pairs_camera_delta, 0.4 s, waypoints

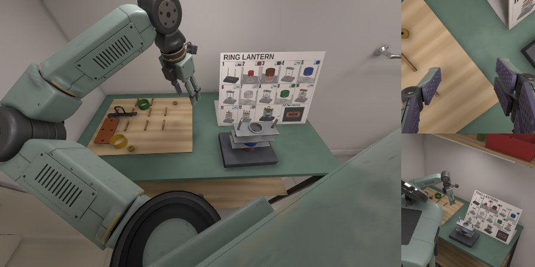R -50 -143 490, 13 45 88, 80 48 -36, 68. Base. Head -27 52. Camera 482, 0 -62 -79

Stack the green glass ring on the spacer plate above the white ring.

position x=-130 y=-30 z=+67 rotation rx=+7.0 ry=-14.7 rz=-23.3 | base forward=+0 left=+0 turn_left=+0.0
